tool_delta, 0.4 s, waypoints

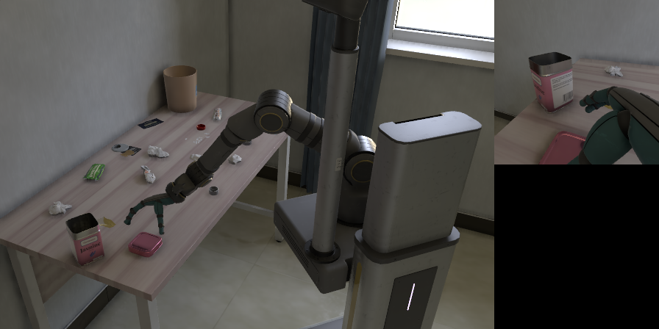R -283 873 1086, -29 71 -64, -91 1 41, 81, tips 13 -18 99, 18 96 101, 3 97 102. Camera 942, 0 52 85, 100 -1 0

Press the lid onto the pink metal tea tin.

R467500533500500500500t500504502i500493503m500494503
